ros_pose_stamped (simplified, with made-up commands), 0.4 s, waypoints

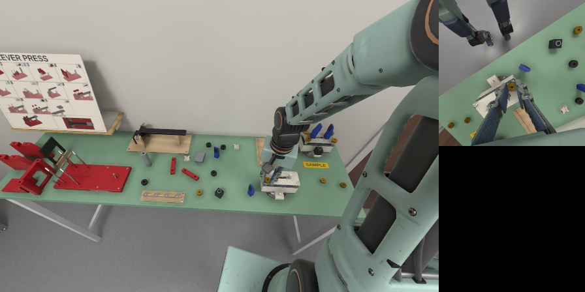R 368 85 123, 0 0 -100, 6 100 0, 20. Base. Camera -7 157 712, 61 18 -77, 29 -96 0
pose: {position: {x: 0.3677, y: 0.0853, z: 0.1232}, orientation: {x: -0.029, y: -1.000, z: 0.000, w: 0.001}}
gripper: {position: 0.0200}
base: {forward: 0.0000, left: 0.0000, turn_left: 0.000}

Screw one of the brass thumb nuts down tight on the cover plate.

pose: {position: {x: 0.3677, y: 0.0853, z: 0.1232}, orientation: {x: -0.487, y: -0.874, z: 0.000, w: 0.001}}
gripper: {position: 0.0169}
